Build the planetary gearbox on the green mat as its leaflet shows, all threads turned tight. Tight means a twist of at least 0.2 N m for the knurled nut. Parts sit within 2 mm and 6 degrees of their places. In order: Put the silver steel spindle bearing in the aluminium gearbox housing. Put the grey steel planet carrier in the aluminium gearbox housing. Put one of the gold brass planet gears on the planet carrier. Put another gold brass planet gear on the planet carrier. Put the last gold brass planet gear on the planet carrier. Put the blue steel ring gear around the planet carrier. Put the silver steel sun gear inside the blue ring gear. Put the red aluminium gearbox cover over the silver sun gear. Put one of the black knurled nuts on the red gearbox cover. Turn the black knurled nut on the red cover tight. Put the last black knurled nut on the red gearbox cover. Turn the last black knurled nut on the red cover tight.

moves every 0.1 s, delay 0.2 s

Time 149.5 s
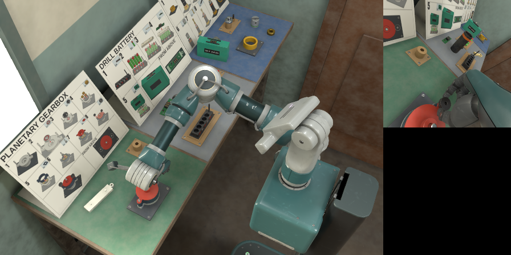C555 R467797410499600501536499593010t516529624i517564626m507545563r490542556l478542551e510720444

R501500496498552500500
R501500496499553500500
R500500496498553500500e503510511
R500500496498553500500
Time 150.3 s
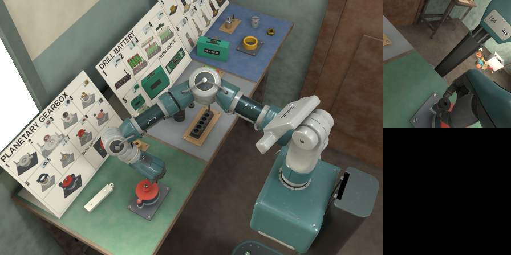C555 R467797410500600501594500465010t517528624i517563625m507545563r490542556l478542551e511728449

R499499498499553501500
R499499498499553500500
R499500498499552500500
R499500498499552501500
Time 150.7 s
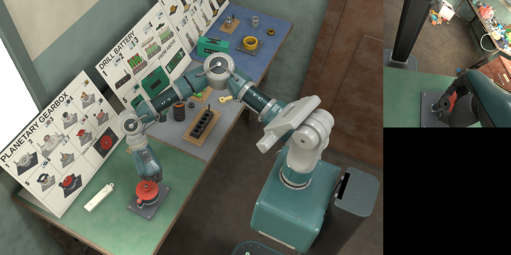C555 R467797410500600501541501409010t517528624i517563625m507545563r490542556l478542551e522727463

R500499498500553501500
R500499498499553501500
R499500498499546501500
R500499498499527501500t502517495i501485495r500501499
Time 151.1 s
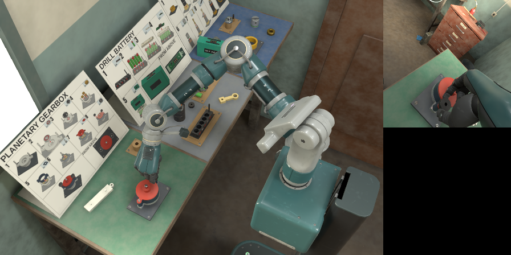C555 R467797410501600501465501406011t516528624i517562625m507545563r490542556l478542551e535719472

hold
hold
Rt503516496i501487496
R500499499500499500500t501507498i500494498
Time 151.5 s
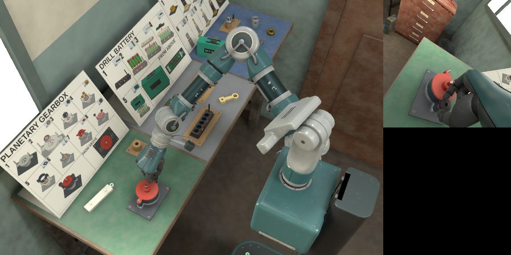C555 R467797410500600500436500423011t515528624i516562625m507545563r490543556l478542551e539705468

Rt499500500i501500500
R500500499500498500500t499499500i501501500
R500500499501495500500t499498500i500501500
R500500499501489500500t500498500i500501500
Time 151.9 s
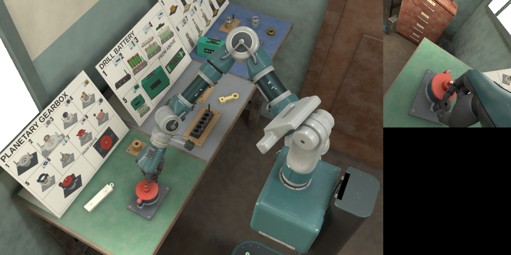C555 R467797410500600500437500422013t515526624i516564625m507545563r490543556l478542551e539705469

R500500499501473500500t499496500i500503500
R500500499500457500500
R500500500500449500500t500498500i500503500m500500501r500499501l500500501
R500500498500447500500t500501500i499503500m500499506r500498504l500498504
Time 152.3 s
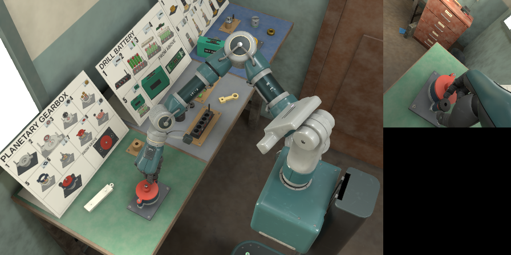C555 R467797410500600501462501407017t515523624i516566625m507545563r490543556l478542551e538714472

R501499496501447499500m500498507r500499504l500499503
R501499497501447499500m500499507r500499507l501498505
R501500498501446500500m499500505l501500503
R500500498501446500500m499501504r500499505l500500503
